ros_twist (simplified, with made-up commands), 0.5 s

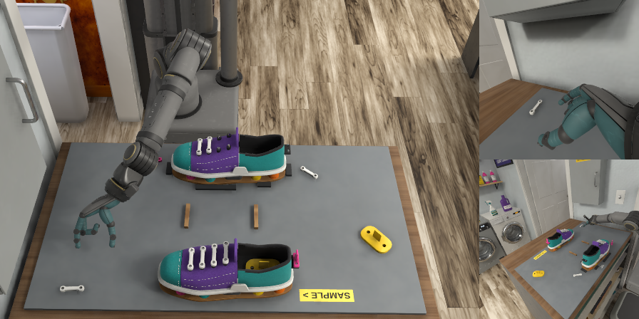R 668 -130 928, 71 3 -70, 4 -100 0, 43, tips 13 1 104, 13 77 106, 5 37 62. Base. Camera 1364 191 1997, -67 0 -75, -1 100 1

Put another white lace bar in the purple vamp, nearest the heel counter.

twist: {linear: {x: 0.121, y: -0.067, z: -0.048}, angular: {x: 0.00, y: 0.00, z: 0.00}}
gripper: {position: 0.043}
thumb: {thumb_x: 0.000, thumb_y: 0.000, thumb_z: 0.000}
index: {index_x: 0.000, index_y: 0.000, index_z: 0.000}
middle: {middle_x: 0.000, middle_y: 0.000, middle_z: 0.000}
cmd_vel: {linear: {x: 0.000, y: 0.000}, angular: {z: 0.000}}
